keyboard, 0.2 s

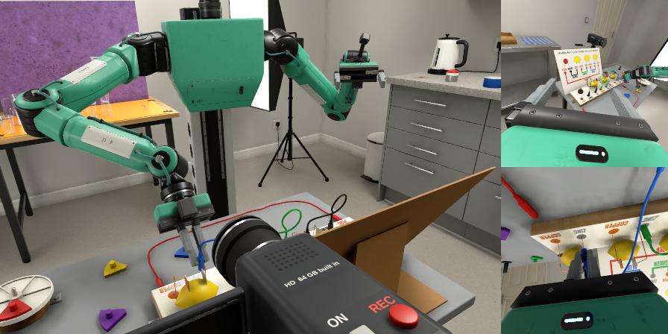R -116 425 561, 34 71 -62, 87 1 49, 11. L 304 168 993, -19 19 -96, -98 2 20, 110. Camera 507, -1 38 92, 100 3 0

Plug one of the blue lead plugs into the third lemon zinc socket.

R> f4 s5 x11
